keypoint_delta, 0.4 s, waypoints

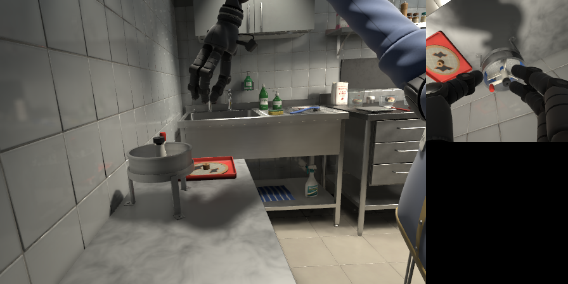R -14 27 681, -34 94 3, -47 -14 -87, 44, tips 0 -34 176, 15 32 178, -15 32 178. Camera 1147, -1 22 98, 100 5 0

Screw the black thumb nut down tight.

R535489497483494500497497502t500500500i500500500m500501500
